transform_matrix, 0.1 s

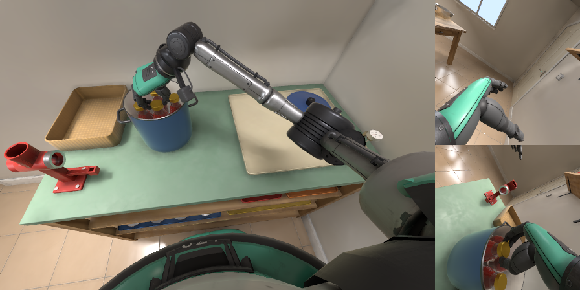R 511 96 212, 37 4 -93, -7 100 2, 29, tips 15 25 124, 24 70 125, 7 67 126, -10 43 56, -22 42 51. L 277 613 255, 83 46 -33, 48 -88 -1, 96, tips 15 12 123, 21 -106 124, 4 -106 125, -13 -107 122, -28 -104 102. Base. Camera 105 -13 542, 56 -11 -82, -18 -98 1
right matrix: -0.927 -0.067 0.369 0.511 -0.056 0.998 0.043 0.096 -0.371 0.019 -0.929 0.212; gripper: 0.029; thumb: 0.015 0.025 0.124; index: 0.024 0.070 0.125; middle: 0.007 0.067 0.126; ring: -0.010 0.043 0.056; little: -0.022 0.042 0.051
left matrix: 0.290 0.484 0.826 0.277 0.149 -0.875 0.460 0.613 0.945 -0.010 -0.325 0.255; gripper: 0.096; thumb: 0.015 0.012 0.123; index: 0.021 -0.106 0.124; middle: 0.004 -0.106 0.125; ring: -0.013 -0.107 0.122; little: -0.028 -0.104 0.102
base: 0.000 0.000 0.000

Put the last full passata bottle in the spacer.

right matrix: -0.927 -0.067 0.370 0.510 -0.055 0.998 0.043 0.095 -0.372 0.019 -0.928 0.189; gripper: 0.014; thumb: 0.017 0.051 0.116; index: 0.022 0.055 0.121; middle: 0.006 0.055 0.121; little: -0.021 0.041 0.051
left matrix: 0.289 0.484 0.826 0.276 0.149 -0.875 0.461 0.613 0.946 -0.010 -0.325 0.256
